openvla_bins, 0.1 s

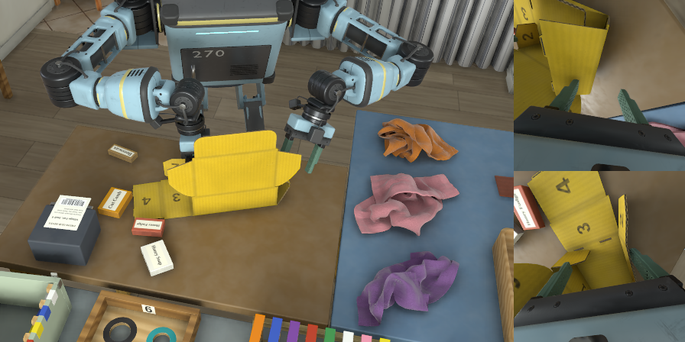R -156 -3 1375, 2 80 60, -4 -60 80, 106. L 98 -15 1371, -34 89 29, 87 18 45, 72. Camera 1033, 2 -71 -70

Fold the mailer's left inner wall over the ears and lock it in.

128 128 128 128 128 128 244 118 130 127 128 128 128 140
